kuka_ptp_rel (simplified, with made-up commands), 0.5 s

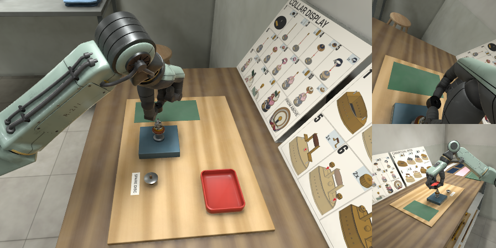R joints -2 48 76 30 -95 -39, 779 146 102, 3 5 -100, 62 78 5, 9, tips 23 36 128, 24 73 131, 8 54 76, -14 52 68. Torso joints 490. Camera 686 -341 480, 24 72 -65, 96 -30 3

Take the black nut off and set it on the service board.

PTP_REL {A1 -6.40, A2 -3.23, A3 4.87, A4 -14.40, A5 6.17, A6 19.54}
GRIP(0.0)
